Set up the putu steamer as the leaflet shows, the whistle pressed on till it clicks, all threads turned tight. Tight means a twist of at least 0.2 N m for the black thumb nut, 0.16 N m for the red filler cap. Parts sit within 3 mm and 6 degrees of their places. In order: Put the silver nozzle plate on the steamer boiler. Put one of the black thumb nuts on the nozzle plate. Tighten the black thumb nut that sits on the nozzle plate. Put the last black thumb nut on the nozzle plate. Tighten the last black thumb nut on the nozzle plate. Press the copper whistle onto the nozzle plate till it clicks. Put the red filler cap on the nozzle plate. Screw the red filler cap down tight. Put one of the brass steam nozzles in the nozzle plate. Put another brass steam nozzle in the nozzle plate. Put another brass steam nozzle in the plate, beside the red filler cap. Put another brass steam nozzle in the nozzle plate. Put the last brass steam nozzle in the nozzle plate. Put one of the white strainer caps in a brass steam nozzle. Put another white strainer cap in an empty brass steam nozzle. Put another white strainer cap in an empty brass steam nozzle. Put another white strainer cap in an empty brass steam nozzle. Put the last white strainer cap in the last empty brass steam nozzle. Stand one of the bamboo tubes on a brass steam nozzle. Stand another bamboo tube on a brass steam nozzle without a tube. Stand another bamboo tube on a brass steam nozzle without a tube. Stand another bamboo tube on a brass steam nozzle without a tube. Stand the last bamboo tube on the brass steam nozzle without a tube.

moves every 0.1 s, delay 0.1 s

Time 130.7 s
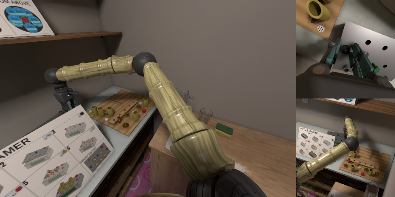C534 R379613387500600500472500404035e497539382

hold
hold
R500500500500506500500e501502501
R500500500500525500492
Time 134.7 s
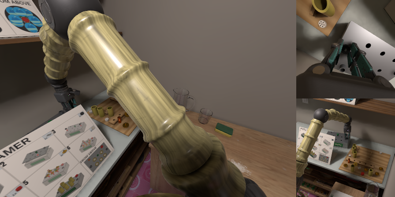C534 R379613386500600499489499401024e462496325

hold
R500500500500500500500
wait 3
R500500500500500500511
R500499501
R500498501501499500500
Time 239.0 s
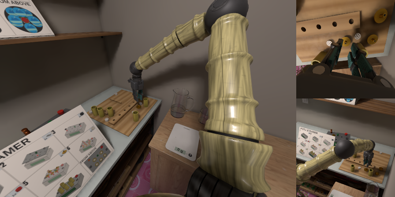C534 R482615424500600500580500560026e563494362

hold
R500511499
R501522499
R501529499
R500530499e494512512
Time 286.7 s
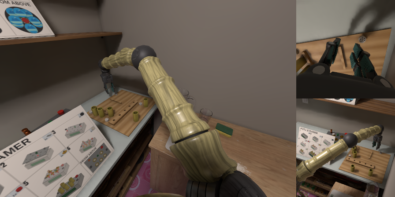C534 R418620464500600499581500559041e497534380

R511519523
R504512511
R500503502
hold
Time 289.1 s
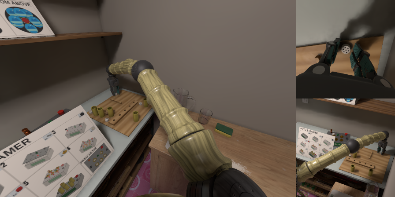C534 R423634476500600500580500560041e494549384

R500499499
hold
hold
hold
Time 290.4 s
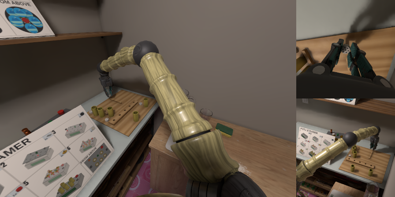C534 R413622449500600501580500560023e499524376

R481484449
R481485449
R481485450e497475483
R482485450
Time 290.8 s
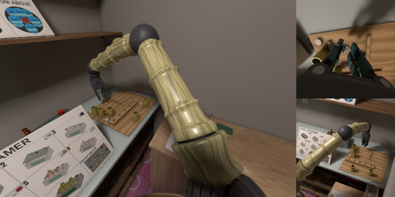C534 R405616427500600501580500560023e498511367

R482485449
R481485449
R481485449
R481486450e492482479
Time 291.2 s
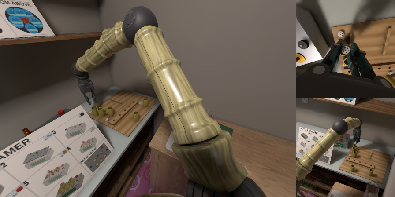C534 R398610408500600501580500560023e495502360

R481487450e491484480
R481488449e490484478
R480490448
R481491448499500500500
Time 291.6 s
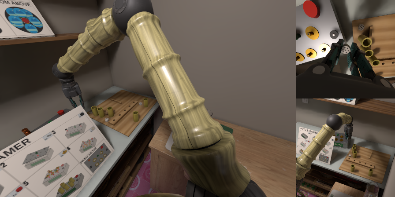C534 R389604382500600501580500560023e489492347

R481494449
R481496448
R481498448e485492478
R481500448e485494479
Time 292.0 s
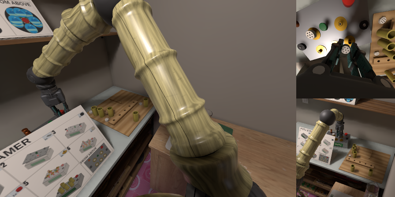C534 R382603362500600500580500560023e484488338

R483502454e484496480
R486505461
R490509473
R495512485
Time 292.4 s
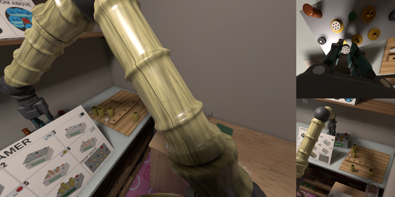C534 R375604343500600500580500560023e477486329

R498508495
hold
hold
R500500499
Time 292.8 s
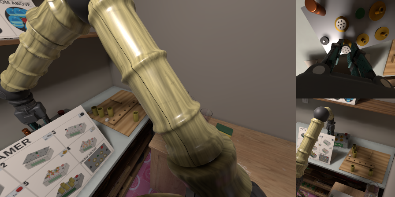C534 R374607341500600500580500560023e475487327

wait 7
R501500500
hold
hold
hold
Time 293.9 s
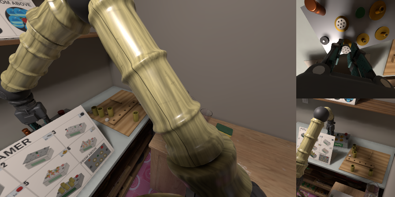C534 R374607341500600500580500560023e475487327

R500501500
R500502500
R500504500
R500505500
R500506500
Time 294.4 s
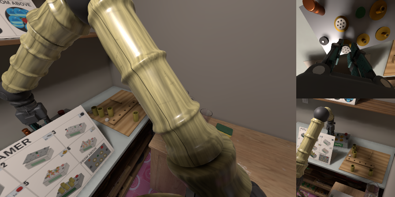C534 R374609341500600500580500560023e474487327

R500506500
R500505500
R500505500
R500504499
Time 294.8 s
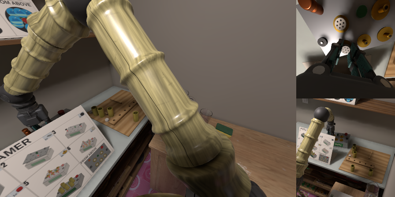C534 R374611341500600500580500560023e473488328

hold
R500500500
hold
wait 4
R500500500500500500512
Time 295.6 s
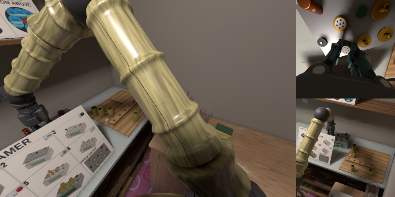C534 R374611341500600500580500560023e473488328

hold
hold
hold
hold
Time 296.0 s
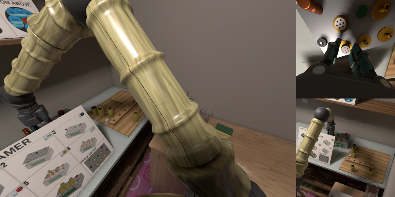C534 R374611341500600500580500560036e473488328

hold
R500493500
R500486501500500500505
R504481508
R510483518500499500500
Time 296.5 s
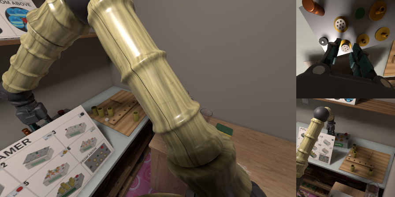C534 R374607342500600500580500560040e474487327

R517490532500497500500
R523498541500496500500
R528502543500496500500e524503526
R532502541500496500500e527502526
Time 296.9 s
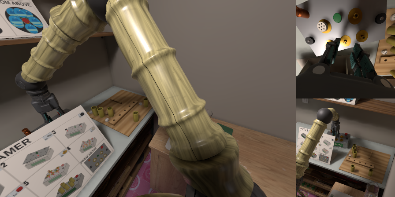C534 R382604357500600500577500564041e482486333

R536502538501496499500e529501523
R538502536501496499500
R539502533500495500500
R541502532500495500500
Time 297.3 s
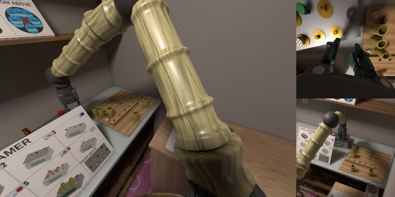C534 R398605373500600500573500569041e495487344

R543502531500495500500
R542501530500496499500e536501516
R542502530500496499500e536503516
R542502531501495500500e536503514
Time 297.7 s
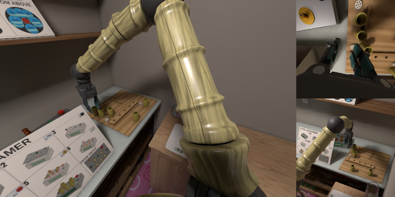C534 R417606387500600500568501574041e511487352

R542502530501495500500e536504513
R542501530500495499500e536505513
R542501530500495499500e535506512
R542502531500495499500e535507511
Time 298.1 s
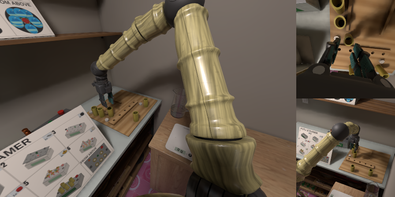C534 R438607402500600500561500579041e532489359

R542502530500495500500e535508510
R542502530500495500500e535508509
R542502530501496499500e534509508
R542502530501496499500
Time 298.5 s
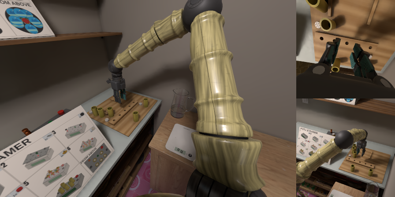C534 R454608414499600499555501583041e544492363

R542501530500496500500
R542502530500496500500
R542503530500496499500e530513506
R540504529501497499500e528514506
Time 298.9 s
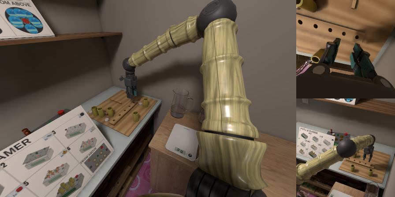C534 R475610429500600499549501587041e562499367

R531510522501497499500
R520515514
R509510507
hold
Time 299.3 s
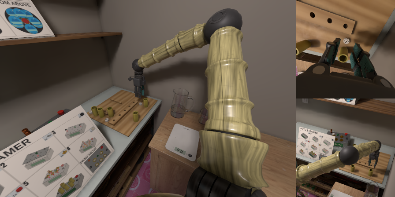C534 R485614436500600500547500588041e568503368

hold
R499499499500500500500
hold
hold
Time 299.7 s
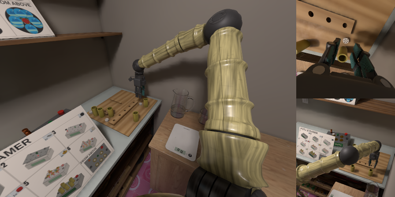C534 R485614437500600500547500588041e568503369

hold
hold
hold
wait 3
R499509499
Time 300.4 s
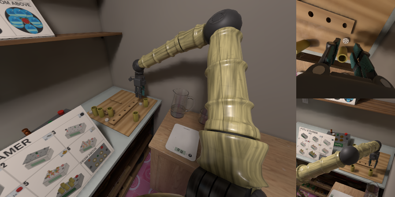C534 R485614437500600500547500588041e568503369

R499520499
R499527500
R500529500e496512509
R500529499e497513509
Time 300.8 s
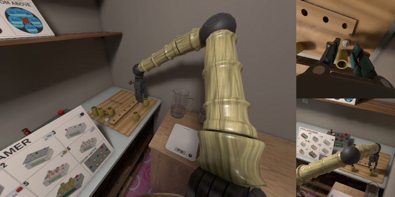C534 R485624436500600500547500588041e566505371

R500526499
R500520500
R500513499
R500506499
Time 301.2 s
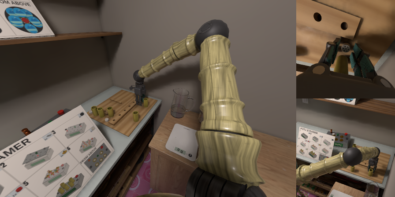C534 R485634437500600500547500588041e564510374

hold
R499500500
R499500499500500500460
hold
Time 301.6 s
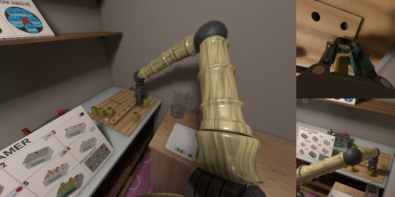C534 R485635437500600500547500588040e563511375

hold
R500499500
hold
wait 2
R499488499
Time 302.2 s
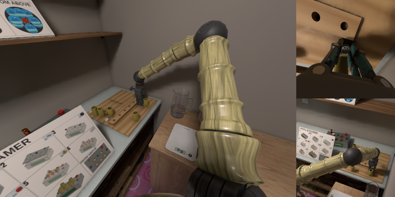C534 R485635437500600500547500588024e563511375

R495477498
R481474495e493490495
R466479491e480491498
R455486489e469492499
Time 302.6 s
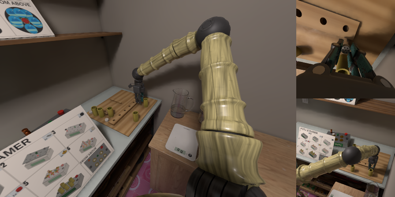C534 R481627436500600500547500588024e562508373

R450490488e463494500
R448491486e461496500
R448491486e462497499
R448491486e462498498
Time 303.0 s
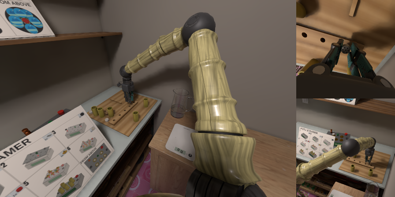C534 R461622430501600500547500588024e546505373

R448491487e462499497
R449491486e462500497
R449491485e463500495
R450491482e463500493
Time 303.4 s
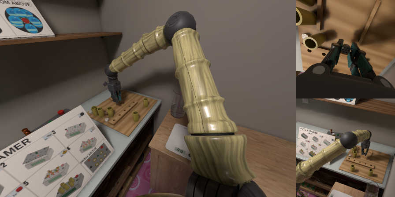C534 R438618424501600500547500588024e529504372

R451491478e465499492
R453490475e466498490
R455491472e467497488
R457492469e469497487
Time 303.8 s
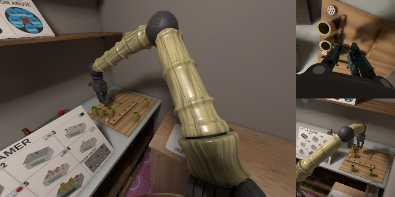C534 R414614414501600500547500588024e509504367

R458490467e471496486
R460490465e472496484
R461491463e472496483
R461491463e472497483
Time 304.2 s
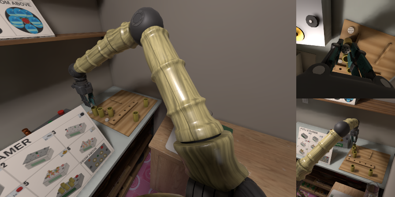C534 R396610399501600500547500588024e495502360

R461490463e472497482
R462491464e472499482
R462492464e472500482
R465494467e474502483
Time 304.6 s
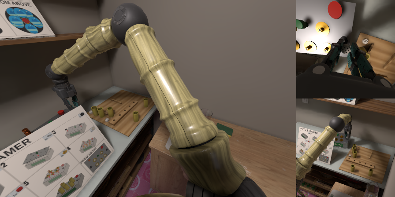C534 R379606383501600500547500588024e482501351

R470498472
R480505481
R489510489
R496508496
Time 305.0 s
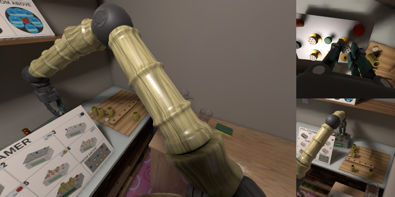C534 R368606372501600500547500588024e474503347

hold
hold
hold
hold
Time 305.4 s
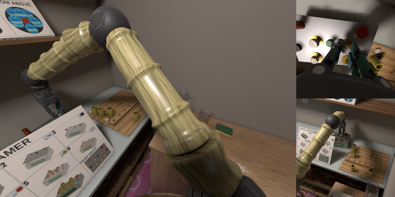C534 R367607372500600500547500588024e474504347

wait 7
R501500500
hold
hold
hold
R500501500
R501503500500500501500
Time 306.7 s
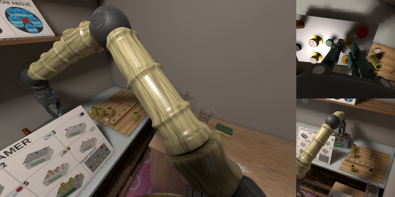C534 R367607372500600500547500588024e474504347

R501505500
R501505500
R500505500
R499505500
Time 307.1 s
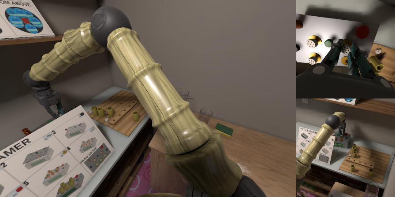C534 R368609372499600500547500588024e474504347

R499505500
R500505500
R500504500
R500500500
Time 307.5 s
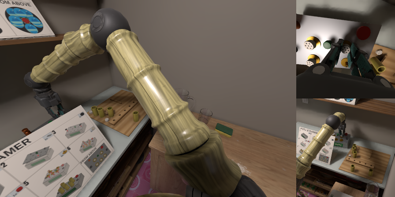C534 R367612372499600500547500588024e474505348

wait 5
R500500500500500500511
hold
hold
hold
hold
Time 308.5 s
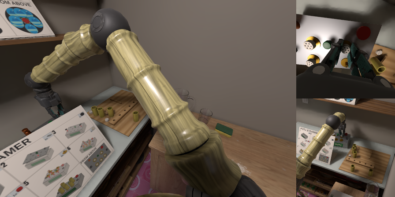C534 R367612372499600500547500588032e474505348

hold
hold
hold
R500492499
R501484501
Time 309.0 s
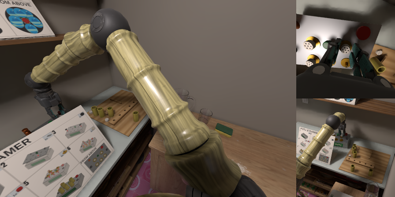C534 R367611372499600500547500588035e474505348

R506481508
R512485518500501500500
R519495531500502500500
R525504541500503499500
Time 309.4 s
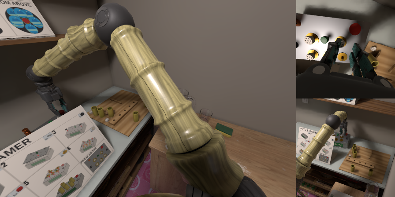C534 R372605380499600500548500588035e479502350

R528508544500503499500e519508521
R528509544500503500500e521509522
R528509544500503500500e519510520
R526510541500503500500e516510518
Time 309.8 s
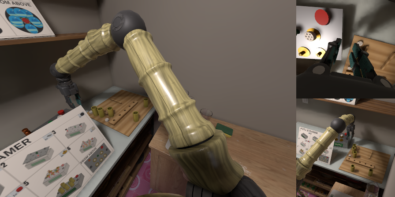C534 R385608400500600500552500585035e487506359

R521515532e511511515
R514518521501501500500e505510511
R506512510
hold
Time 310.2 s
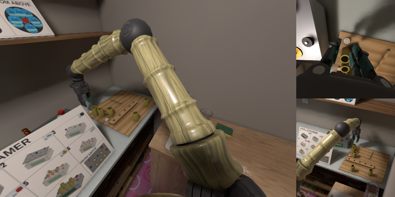C534 R391615410500600500554500584035e491510363

hold
hold
R500500500
hold
hold
